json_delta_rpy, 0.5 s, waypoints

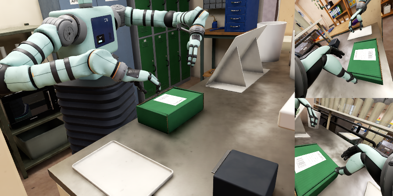R 399 -297 167, 21 46 -86, 98 -3 22, 35, tips 13 16 105, 18 63 105, 4 64 105. L 488 -53 202, -22 -14 -97, -30 95 -7, 77, tips 12 5 105, 18 -84 105, 3 -84 106. Base. Camera 666 -988 456, -35 85 -39, 94 34 -9

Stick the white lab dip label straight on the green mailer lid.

{"right": {"position": {"x": -11.6, "y": -36.5, "z": 23.8}, "rotation": {"roll": -1.4, "pitch": 1.5, "yaw": 1.0}, "grip": 0.64, "thumb": {"thumb_x": -0.1, "thumb_y": -10.2, "thumb_z": 0.0}, "index": {"index_x": 0.0, "index_y": 10.4, "index_z": 0.0}, "middle": {"middle_x": 0.0, "middle_y": 10.4, "middle_z": 0.1}}, "left": {"position": {"x": 2.2, "y": 72.7, "z": 20.9}, "rotation": {"roll": 1.7, "pitch": 6.5, "yaw": 8.6}, "grip": 1.00, "thumb": {"thumb_x": 0.0, "thumb_y": 4.0, "thumb_z": -1.0}, "index": {"index_x": 0.0, "index_y": -4.8, "index_z": -1.1}, "middle": {"middle_x": 0.0, "middle_y": -6.2, "middle_z": -0.2}}}
